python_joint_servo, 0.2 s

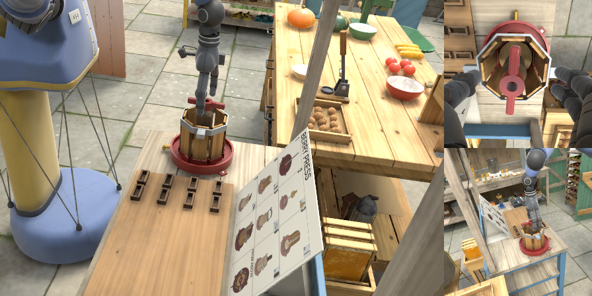R joints -36 131 39 116 -71 26 60, 667 -398 1069, 1 -1 -100, 8 100 -1, 109, tips 0 -67 176, 15 65 178, -15 65 178. Torso joints 626. Base. Camera 729 -1518 1689, 1 82 -58, 99 6 10
arm.servo_j([-0.620, 2.287, 0.676, 2.017, -1.240, 0.450, 1.054])
arm.gripper.move(0.109)
arm.move_thumb(0.000, -0.067, 0.176)
arm.move_index(0.015, 0.065, 0.178)
arm.move_middle(-0.015, 0.065, 0.178)
torso.move(0.626)
base.move(0.000, 0.000, 0.000)

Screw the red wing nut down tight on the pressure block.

arm.servo_j([-0.624, 2.286, 0.705, 2.063, -1.241, 0.445, 1.106])
arm.gripper.move(0.110)
